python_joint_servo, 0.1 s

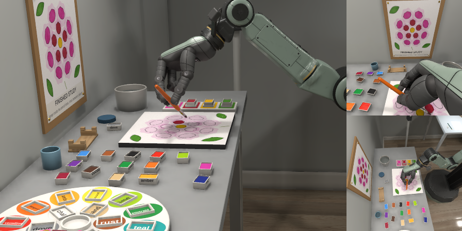R joints -12 21 112 9 -86 41, 673 214 102, 10 56 -82, 97 -23 -3, 6, tips 20 43 149, 31 66 150, 8 68 150, -14 52 68. Torso joints 532. Camera 356 1390 425, 25 -93 -29, -97 -24 -5
arm.servo_j([-0.215, 0.361, 1.956, 0.165, -1.499, 0.724])
arm.gripper.move(0.006)
arm.move_thumb(0.020, 0.043, 0.149)
arm.move_index(0.031, 0.066, 0.150)
arm.move_middle(0.008, 0.068, 0.150)
arm.move_ring(-0.014, 0.052, 0.068)
torso.move(0.532)

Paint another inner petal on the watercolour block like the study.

arm.servo_j([-0.251, 0.317, 2.026, 0.141, -1.524, 0.753])
arm.gripper.move(0.000)
arm.move_thumb(0.024, 0.061, 0.143)
arm.move_index(0.029, 0.055, 0.146)
arm.move_middle(0.007, 0.062, 0.147)
arm.move_ring(-0.013, 0.052, 0.068)
